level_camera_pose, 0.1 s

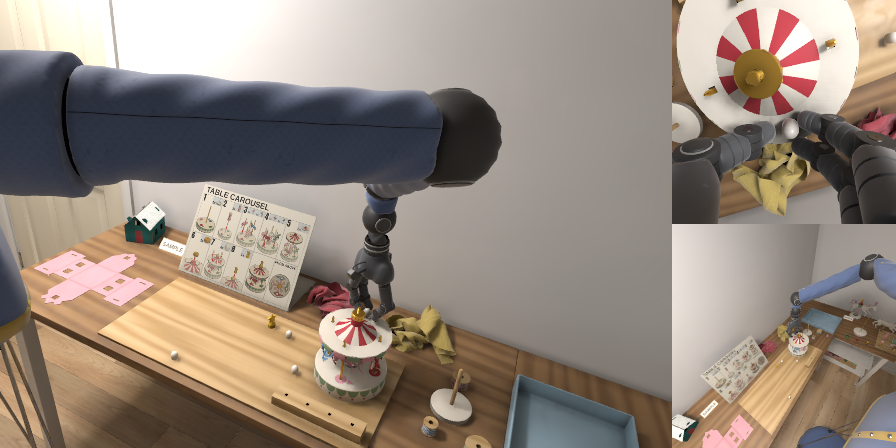R 157 707 938, 6 100 4, -62 1 78, 19, tips 0 -21 177, 15 23 178, -15 19 178. Base. Camera 1645, 4 45 89, 100 -10 0
R539677484506600504438501578019t500500500i500500500m500500500 B500500500

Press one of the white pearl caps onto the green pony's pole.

R539676484506600504438501578018i500497500m500501500
